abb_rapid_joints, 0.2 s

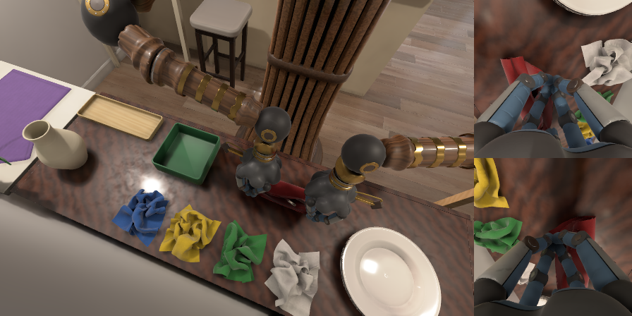R joints 31 70 -115 111 48 -76 -37, 568 -30 62, 22 -1 -98, -62 77 -15, 3, tips 0 -10 182, 12 -2 178, 1 13 179, -7 2 182. L joints 56 61 -113 118 42 -81 -66, 573 169 68, 22 0 -97, 70 69 16, 3, tips 0 10 182, 13 2 179, 0 -13 179, -8 -1 183. Torso joints 452. Base. Camera 817 0 745, -44 -15 -88, -36 93 2
T_ROB_R: MoveAbsJ [31.0,70.1,-115.1,111.4,48.1,-76.2,-37.4], vmax, fine, tool0;
T_ROB_R: g_MoveTo 3.0;
T_ROB_R: Set_thumb [0.0,-10.0,181.7];
T_ROB_R: Set_index [11.9,-1.7,177.7];
T_ROB_R: Set_middle [0.9,12.6,178.6];
T_ROB_R: Set_ring [-6.6,1.6,182.1];
T_ROB_L: MoveAbsJ [56.1,61.2,-112.6,117.8,41.8,-81.3,-65.7], vmax, fine, tool0;
T_ROB_L: g_MoveTo 2.7;
T_ROB_L: Set_thumb [0.0,9.7,181.6];
T_ROB_L: Set_index [12.5,1.6,179.0];
T_ROB_L: Set_middle [-0.4,-12.6,179.3];
T_ROB_L: Set_ring [-7.5,-1.2,182.5];
Set_torso [452.0];
Set_base [0.0,0.0,0.0];

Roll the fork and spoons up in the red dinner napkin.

T_ROB_R: MoveAbsJ [31.1,70.0,-115.5,112.6,46.4,-76.8,-36.1], vmax, fine, tool0;
T_ROB_R: g_MoveTo 0.0;
T_ROB_R: Set_thumb [0.0,8.1,170.7];
T_ROB_R: Set_index [-3.1,-0.4,168.4];
T_ROB_R: Set_middle [-0.1,-5.5,167.6];
T_ROB_R: Set_ring [18.0,0.3,168.5];
T_ROB_L: MoveAbsJ [57.0,61.1,-113.4,119.1,40.1,-81.2,-64.9], vmax, fine, tool0;
T_ROB_L: g_MoveTo 0.0;
T_ROB_L: Set_thumb [0.0,-9.0,170.4];
T_ROB_L: Set_index [-6.8,0.0,167.3];
T_ROB_L: Set_middle [0.2,7.0,167.5];
T_ROB_L: Set_ring [18.1,0.4,168.3];
Set_base [0.0,0.1,0.0];
